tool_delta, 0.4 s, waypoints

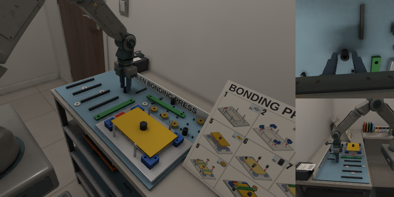R -74 463 742, 0 100 0, 71 0 -70, 33. Base. Camera 1323, 4 58 82, 100 -7 0

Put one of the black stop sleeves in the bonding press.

R500500500500500500473
